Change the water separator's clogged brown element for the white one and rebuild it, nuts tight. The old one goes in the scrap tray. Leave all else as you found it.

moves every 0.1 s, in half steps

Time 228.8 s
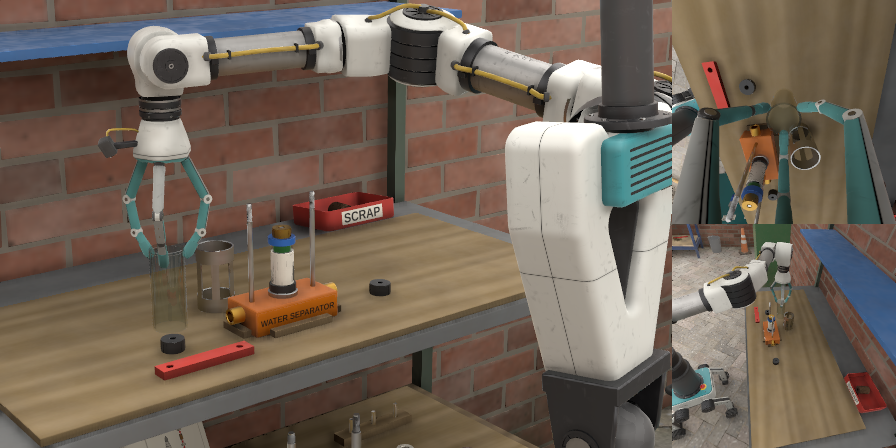C516 R436625639500600500497500600047t500470699i526515699m474515699e528549645

hold
hold
R501486496
R501472496m520488494
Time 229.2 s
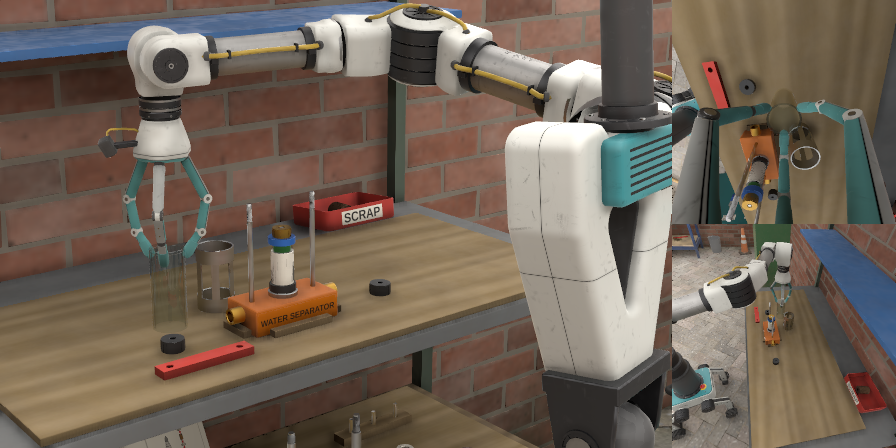C516 R436624639500600500497500600047t500471698i526515699m474515699e528549645

R501444496500498500500
R503418497500494500500
R509392499500486500500
R515376500500478500500e504444484
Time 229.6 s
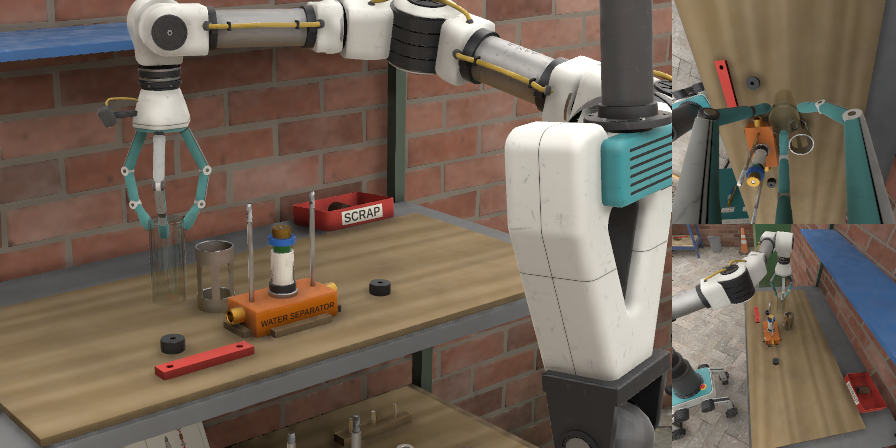C516 R436612639499600500493500600046t500471698i526515699m474515699e529545644

R523368501502472501500
R532366502501470498500
R543370504501468498500
R553374506501468498500
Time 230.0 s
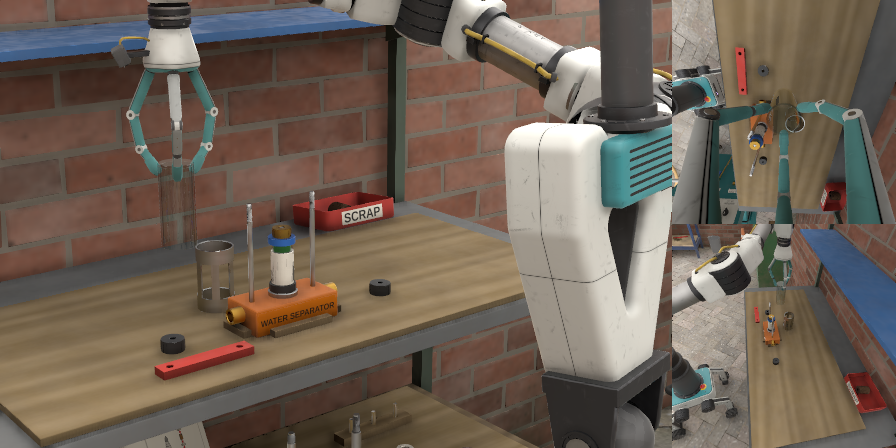C516 R441591640500600500476500597046t500471698i526515699m474515699e532535643

R567382510500466500500e548448519
R580390510500466500500e560450528
R594406514500468500500e576458541
R607426517500468500500e591456547
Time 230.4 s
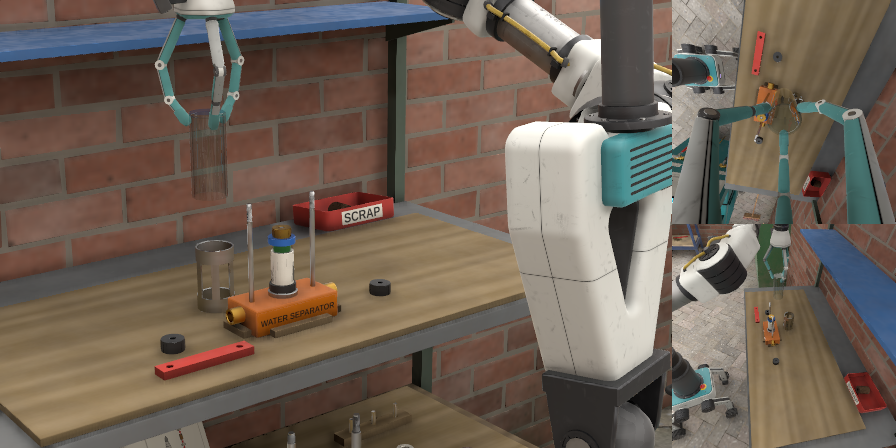C516 R454574643499600500458499591046t500471698i526515699m474515699e542526647

R616460518500468500500e607466556
R619496520501468498500e611484562
R606542514499470497500e599516565
R584574512499474497500e579538562
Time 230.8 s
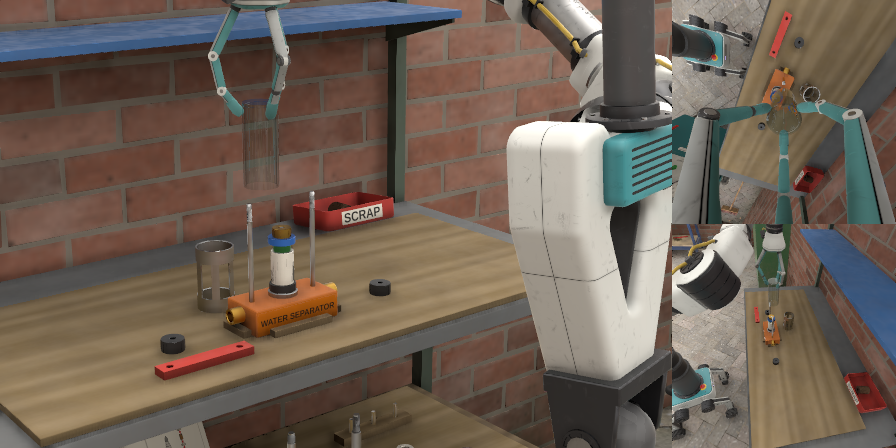C516 R472574646499600500443499582046t500471698i526515699m474515699e560522657

R552586506499482497500e554544547
R526574500
R510548496
R502522494500498500500
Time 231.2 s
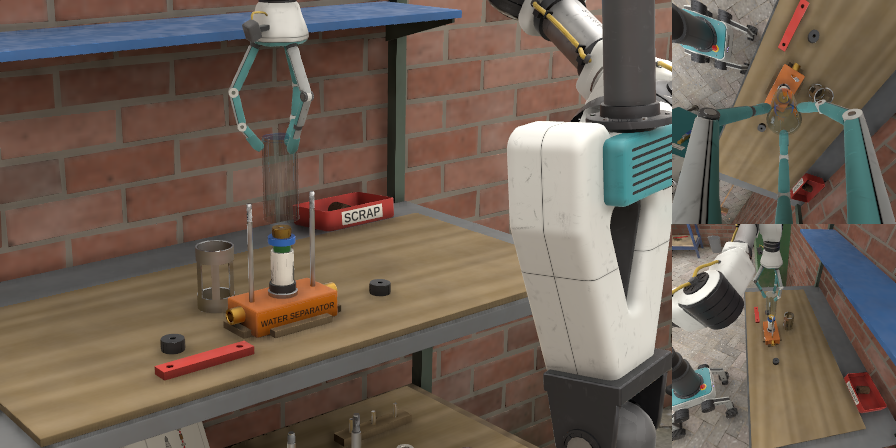C516 R477586647500600500438500578046t500471698i526515699m474515699e566528663

hold
hold
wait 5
R500500500
R500504500
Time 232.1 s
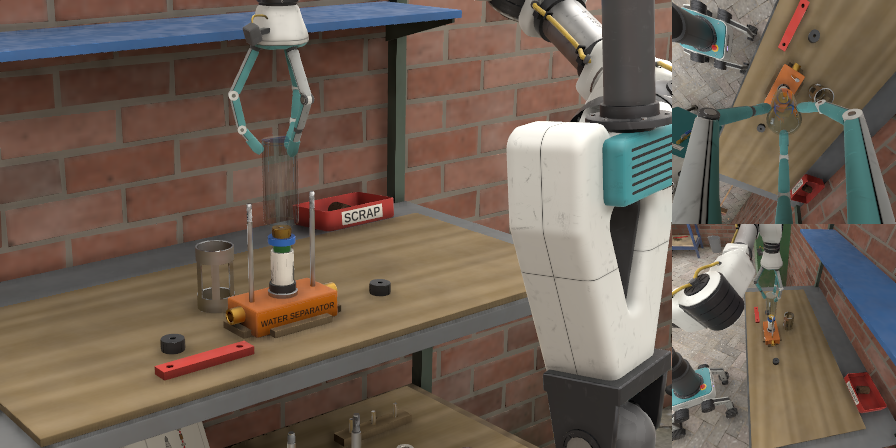C516 R477586647500600500438500578046t500471698i526515699m474515699e567529663

R500510500
R501516498
R501520496
R501522496
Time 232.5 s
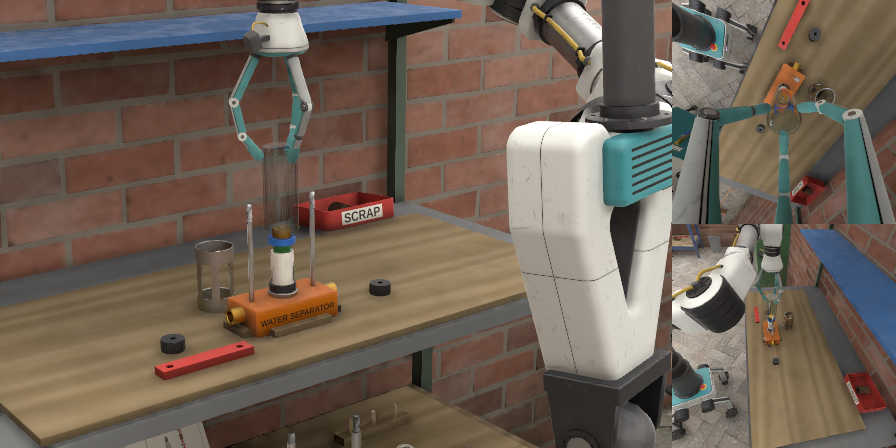C516 R477589647500600500438500578046t500471698i526515699m474515699e567530664

R501526496
R501532496
R500548496
R499562497
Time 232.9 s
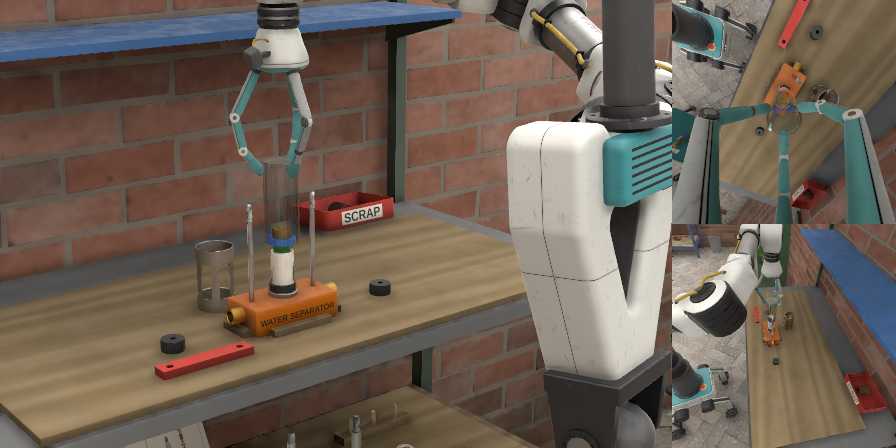C516 R477595647500600500438500578046t500471698i526515699m474515699e567533665

R500572496e499532513
R501576496e501534513
R501576496e502530512
R501572496
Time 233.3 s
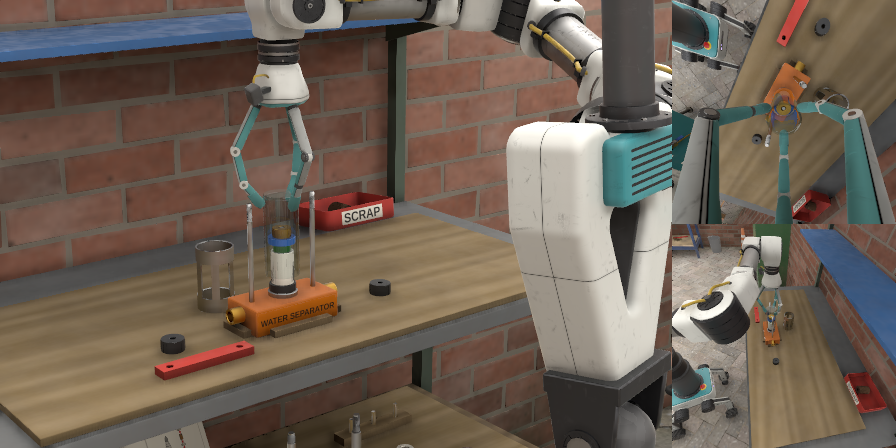C516 R477608647500600500438500578046t500471698i526515699m474515699e567538667

R501556496
R500536496
R500516496
hold
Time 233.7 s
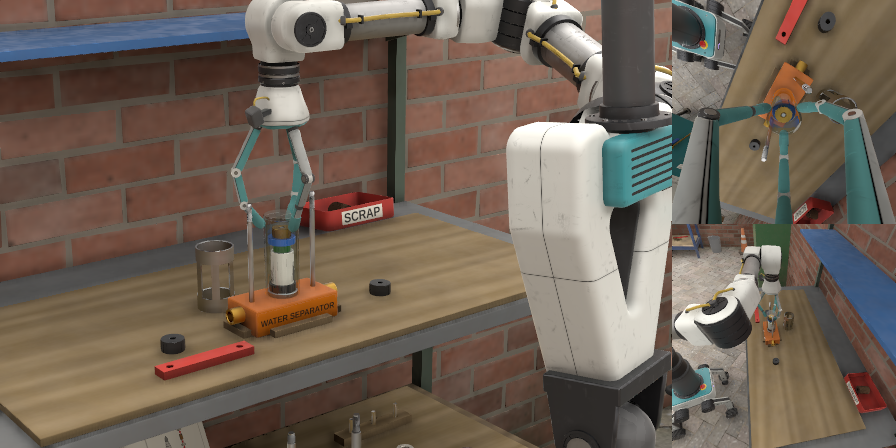C516 R477615647500600500438500578046t500471698i526515699m474515699e567541668

hold
R501498498
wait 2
Rt500506499i490495498m510494498
Rt500501500i500500501m500500501
Rt500499500i501500500m499500500
Rt500499500i501501500m499501500
Rt500498499i501501499m499501499
Rt500498500i502501500m498501500
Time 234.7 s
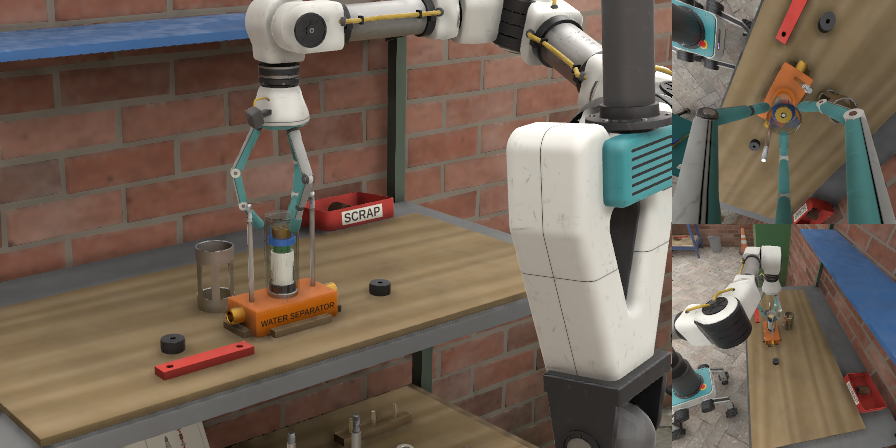C516 R477615647500600500438500578051t500468698i528516699m472516699e567541668

Rt500495501i505503500m496502500
Rm496502500
Rt500497501m497502500
hold
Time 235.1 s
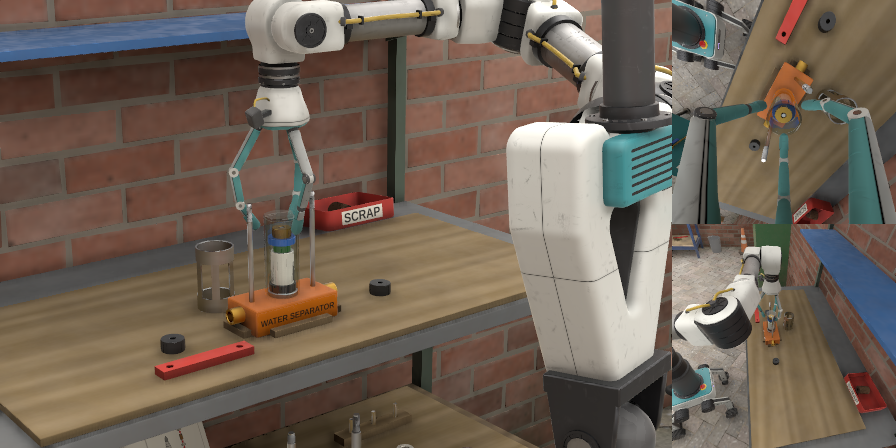C516 R477615647500600500438500578062t500463699i532519699m467519699e567541668

Rt500499500
hold
R501494496
R501486496
R501474496
R499460497
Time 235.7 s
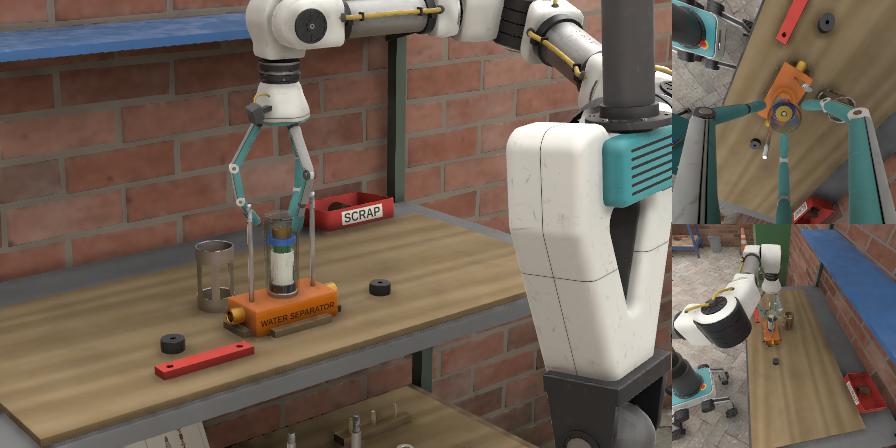C516 R477613647500600500438500578062t500462699i532519699m467519699e567541668

R491452501t500496500i503502500m497502500
R477450508
R456460519
R429478532
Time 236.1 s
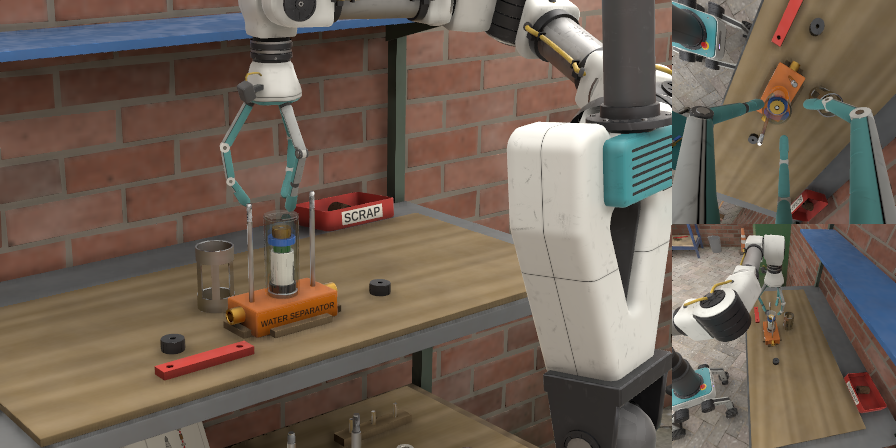C516 R473605649500600500438500578069t500459699i535520699m465520699e565538667

R410498542e421508466
R400518546
R404536546
R413552541
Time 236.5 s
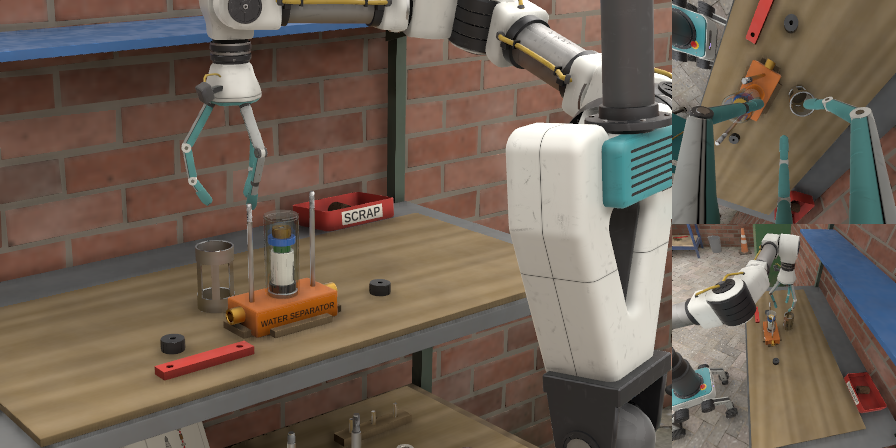C516 R458609657500600499438501578069t500459699i535521699m465520699e551540661

R433558534
R456556519
R477542510
R493522501
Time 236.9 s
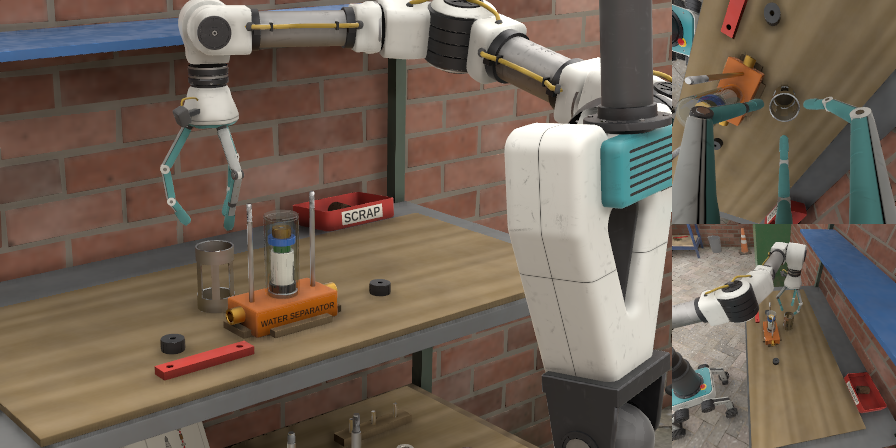C516 R450618661500600499438501578069t500459699i535521699m465520699e543547657

hold
hold
hold
R501504496
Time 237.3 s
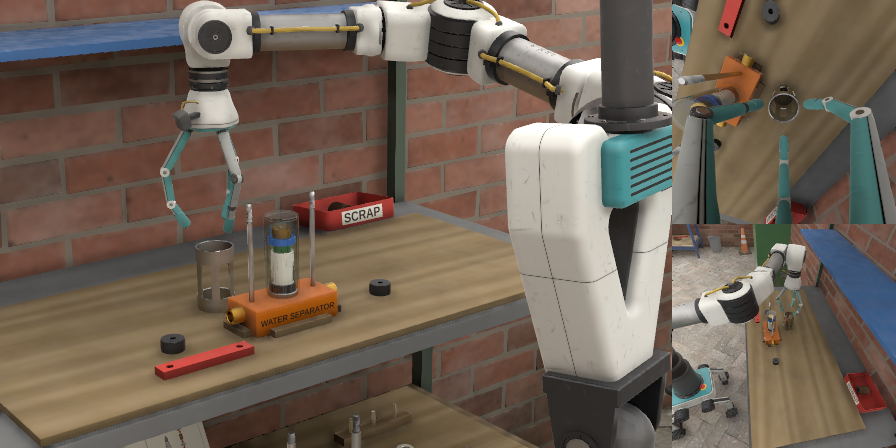C516 R450618661500600500438500578069t500459699i535521699m465520699e543547657

R500514496
R501526496e494510500
R501538496
R501548496
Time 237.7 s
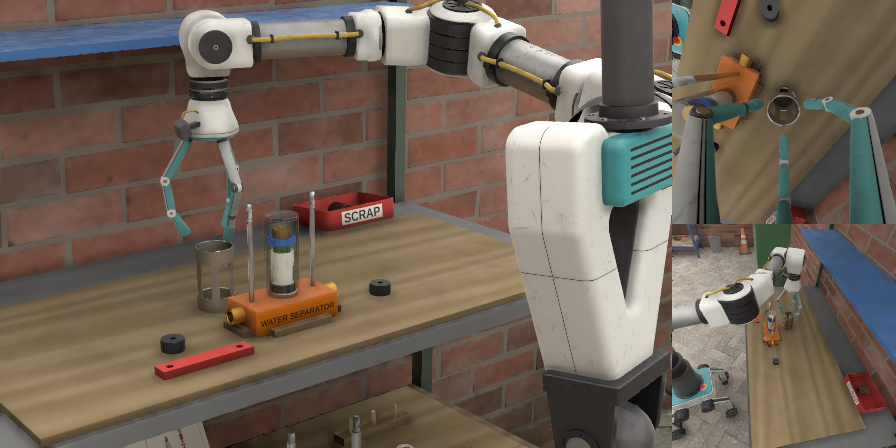C516 R450623661500600500438500578069t500459699i535521699m465521699e543548658

R501556496
R501548498
R499534497
hold
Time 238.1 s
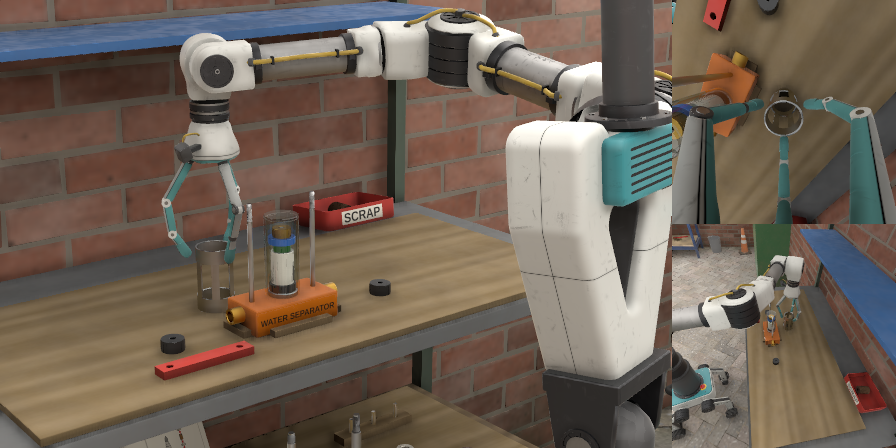C516 R450630661500600500438500578069t500459699i535521699m465520699e543552658

hold
hold
R501498496t500503500i498499500m502499500
Rt500508500i493496500m507496500
Rt500502500i499499500m501499500
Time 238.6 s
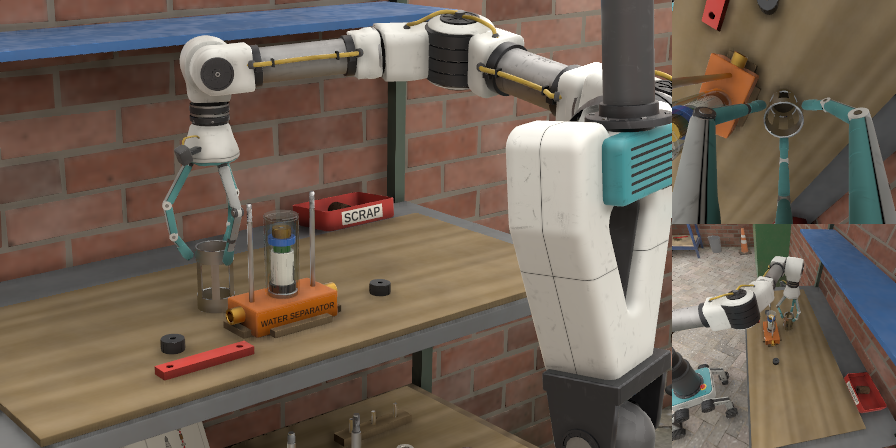C516 R450631661500600500438500578059t500464699i531518699m469518699e543553658

Rt500506499i492495499m508495499
Rt500502500i498499500m502499500
Rt500504500i496498500m504498500
Rt500505499i493496499m507496499
Rt500512497i484490496m516490496
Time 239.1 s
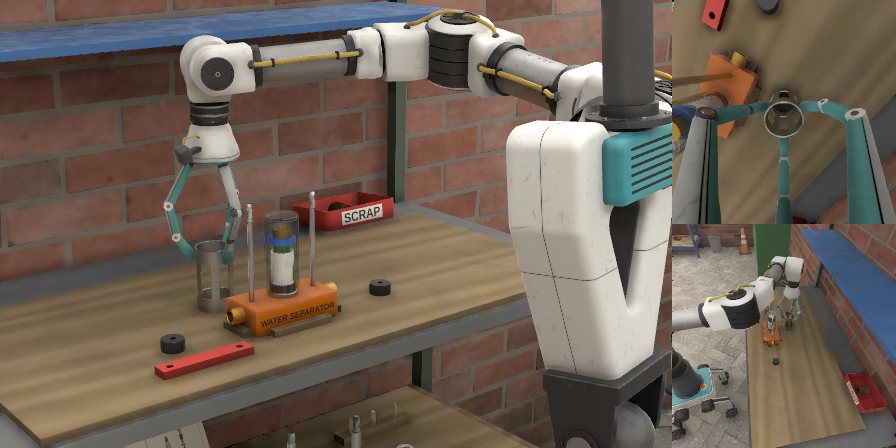C516 R450631661500600500438500578055t500466699i529517699m471517699e543553659

Rt500519495i475485492m525485492
hold
hold
Rm524486493
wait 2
R501488498
R501474496
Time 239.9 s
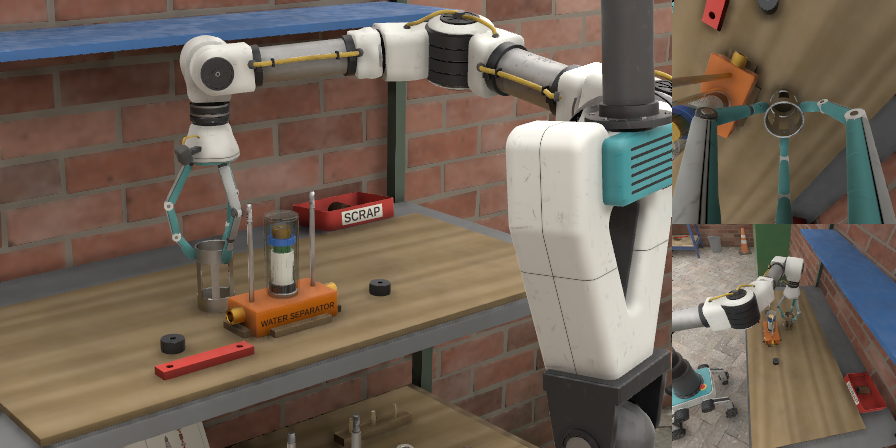C516 R450631661500600500438500578053t500467698i528517699m472517699e543553659

R501446496
R504420495e497460490
R507394494
R512380492501498498500
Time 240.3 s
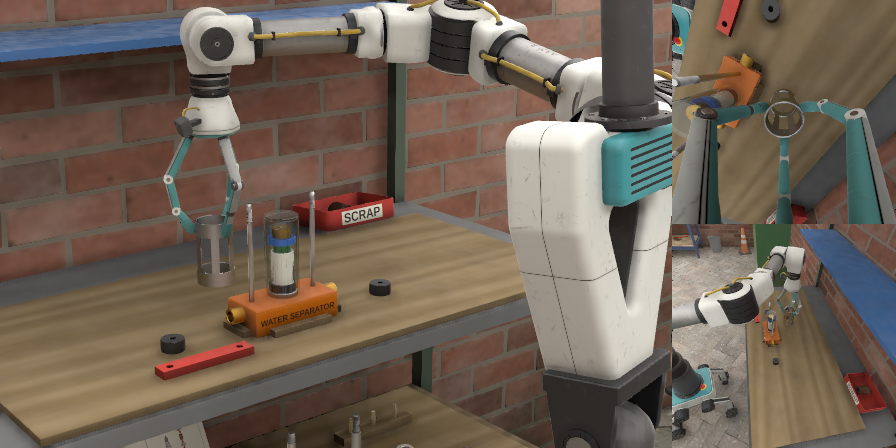C516 R451618661499600500438500578053t500467698i528517699m472517699e543547658

R516372487
R523370485
R534372479e525440493
R549378474
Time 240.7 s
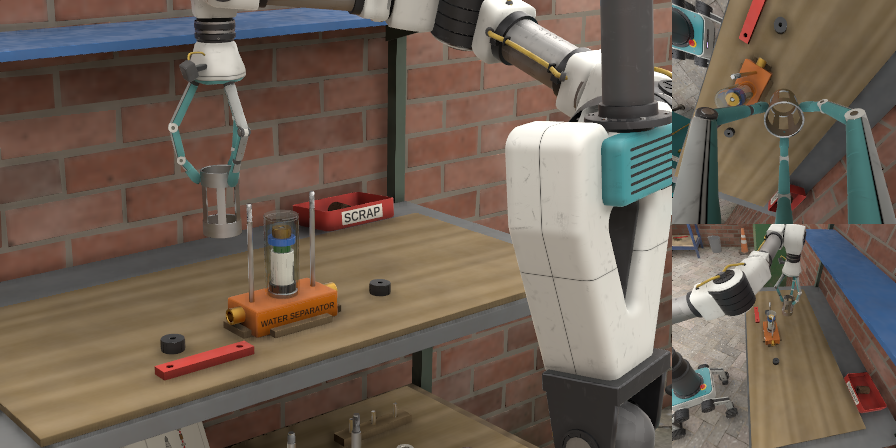C516 R454598658500600500437500578053t500467698i528517699m472517699e546538656

R566394464
R582412457
R595446450
R600476449e587484537
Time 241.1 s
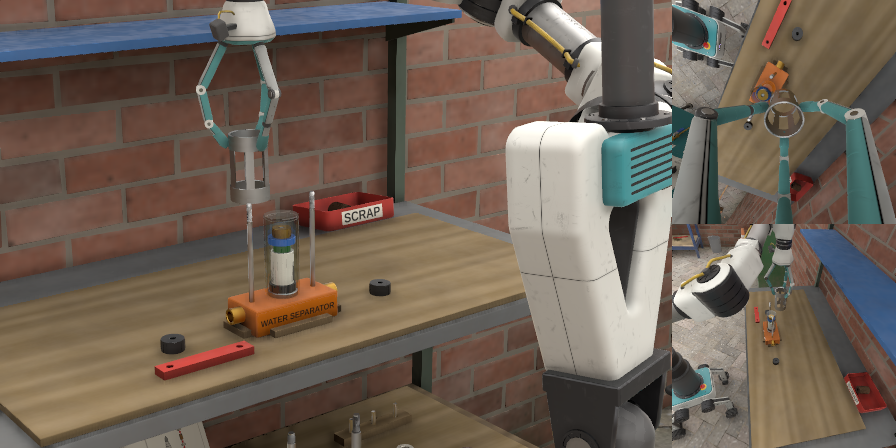C516 R467585652500600500437499578053t500467698i528517699m472517699e556530659

R584504456e575494532
R561518466
R532516478
hold
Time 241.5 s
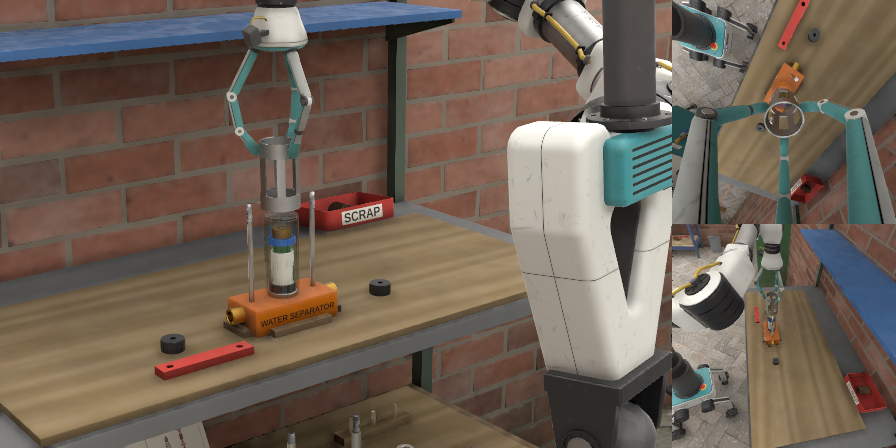C516 R477587647500600500437500578053t500467698i528517699m472517699e566529663

hold
hold
hold
R499502497
R499506497
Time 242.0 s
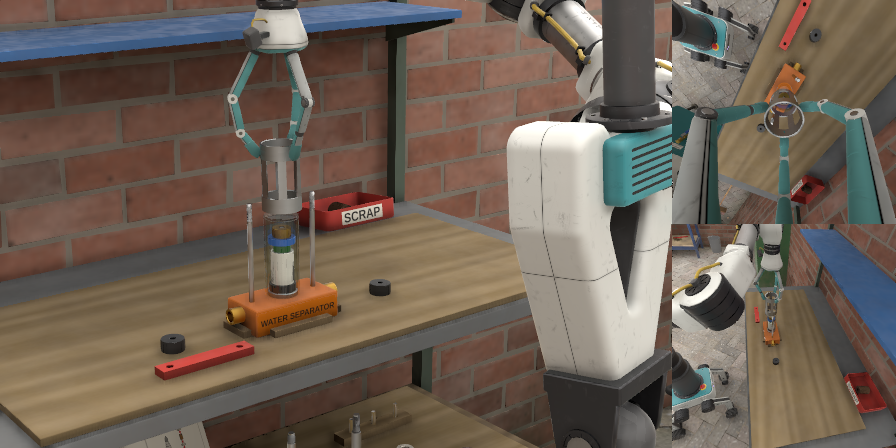C516 R477588647500600500437500578053t500467698i528517699m472517699e566529663

R499512497
R500514496
R500518496
R500524496
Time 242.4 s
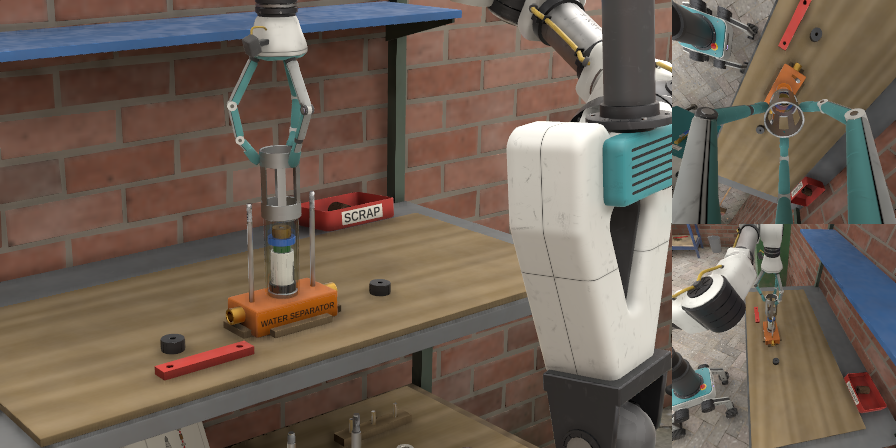C516 R477590647500600500437500578053t500467698i528517699m472517699e566530664

R501542496
R501562496
R501576496
R501582496e505534515
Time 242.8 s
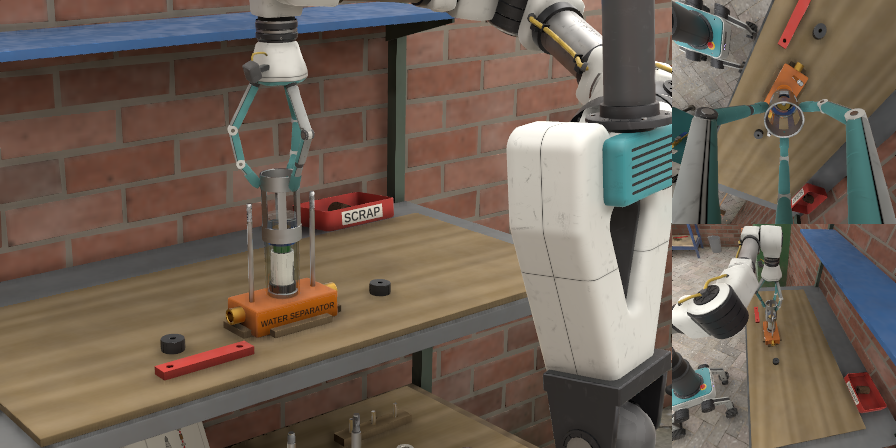C516 R477600647500600500437500578053t500467698i528517699m472517699e566535666

R501582496
R501582496
R501580496
R501576496
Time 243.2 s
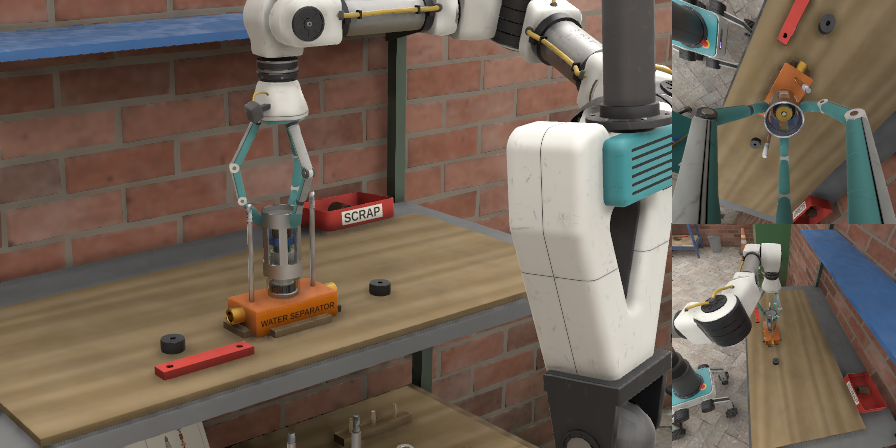C516 R477614647500600500437500578053t500467698i528517699m472517699e566540668

R501558498
R501538496
hold
hold
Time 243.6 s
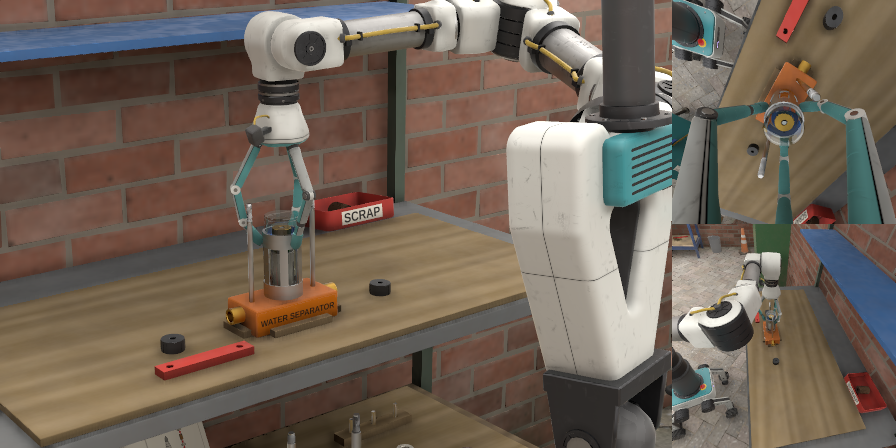C516 R477621647500600500437500578053t500467698i528517699m472517699e566544669

R499500497
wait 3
Rt500509498i488493497m512492497
Rt500501500i500500501m500500501
Rt500499500i501501500m499501500
Rt500499500i501501500m499501500
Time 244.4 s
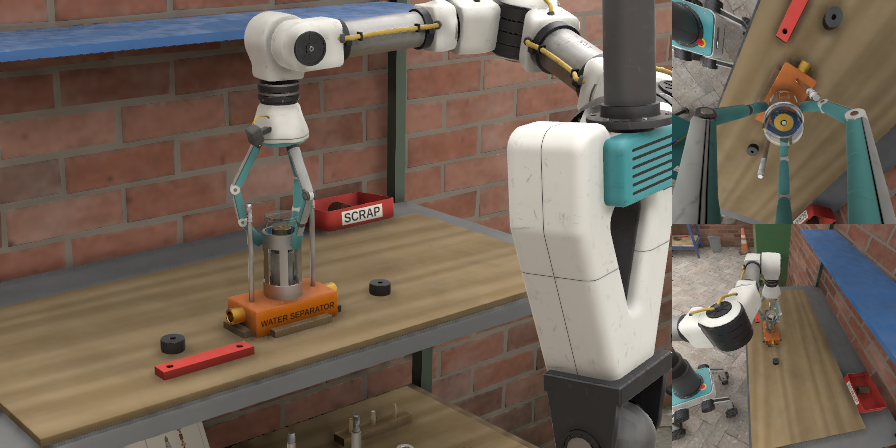C516 R477621647500600500437500578056t500465699i529517699m470518700e566544669

Rt500498500i501501500m499501500
Rt500498500i502501500m498501500
Rt500495500i505503500m496502500
Ri505502500m496502500
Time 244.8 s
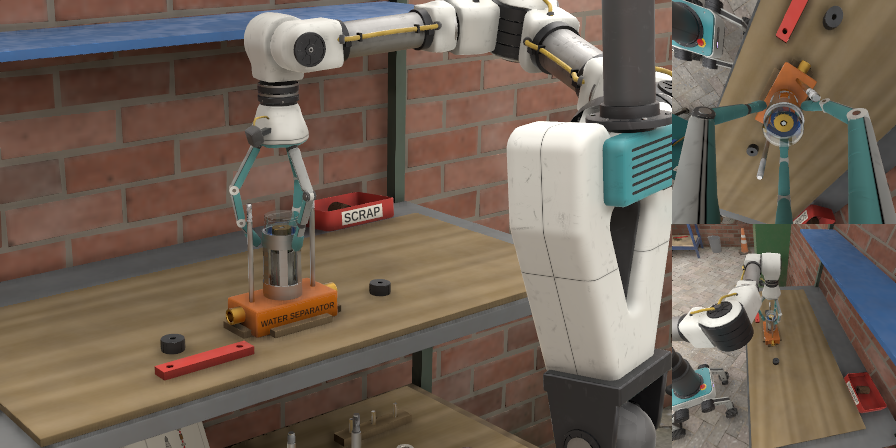C516 R477621647500600500437500578062t500462699i532519699m467519699e566544669

Rt500497501
hold
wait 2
R501494496
R501486496
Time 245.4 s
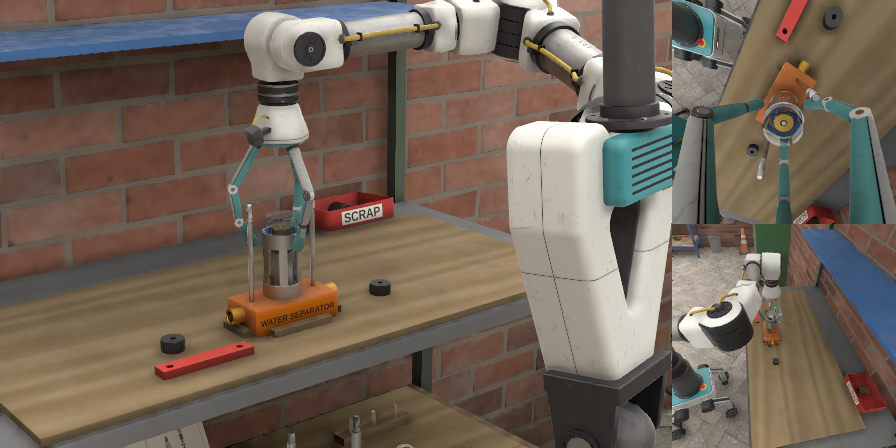C516 R477621647500600500437500578068t500459700i535520699m465520699e566544669

R501472496
R501456498
R501444498
R501438498e501472492
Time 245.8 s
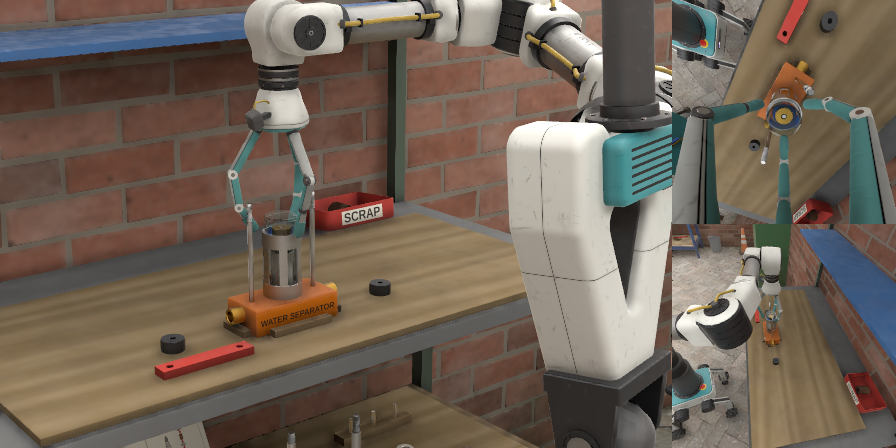C516 R477614647500600500437500578068t500459700i535520699m465520699e567542669

R496426490t500505500i496498500m504498500e494466487
R486408475e487458480
R472404450t500505500i496498500m504498500e465454469
R456412422t500505500i496498500m504497500e446452457
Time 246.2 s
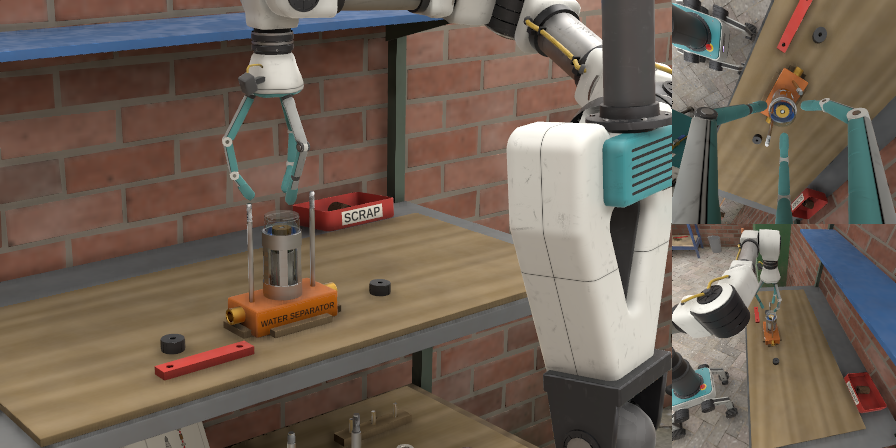C516 R475601643500600500437500578058t500465700i531518699m469518699e565536666

R440440401i496498500m504497500
R433472387t500505499i494496499m507496499
R430508384t500501500i499499500m501499500
R433538387
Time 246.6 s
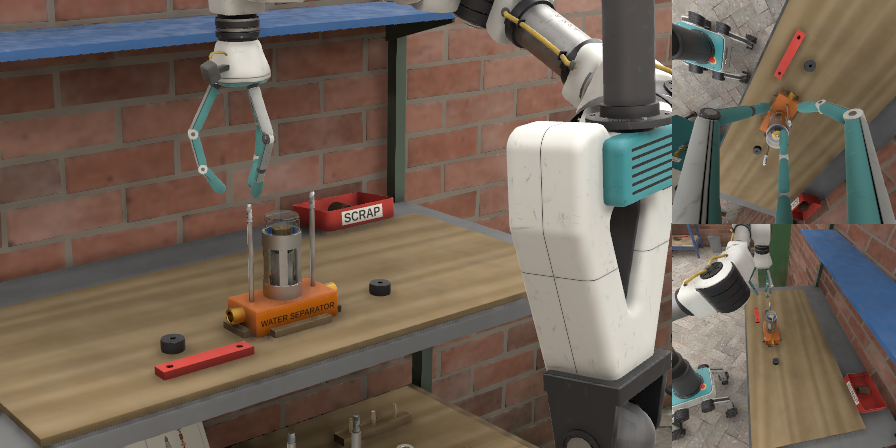C516 R464597626501600500437500578048t500469699i526515699m474515699e552531657

R439566398i501501501e425522457
R449590411
R458608427499502502500
R467620442
